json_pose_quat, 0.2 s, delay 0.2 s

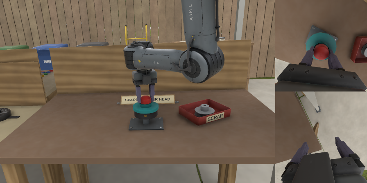R 316 -233 129, 0 0 -100, 0 -100 0, 94. L 308 420 124, 0 0 -100, 44 -90 0, 47. Base. Camera -546 221 467, 91 25 -33, 24 -97 -5
{"right": {"position": [0.316, -0.233, 0.129], "rotation": [0.000, 1.000, 0.000, 0.000], "gripper": 0.094}, "left": {"position": [0.308, 0.420, 0.124], "rotation": [0.000, 0.974, 0.225, -0.001], "gripper": 0.047}, "base": [0.000, 0.000, 0.000]}

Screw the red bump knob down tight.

{"right": {"position": [0.315, -0.233, 0.130]}, "left": {"position": [0.309, 0.420, 0.124], "rotation": [0.000, 0.978, 0.207, -0.001], "gripper": 0.067}}
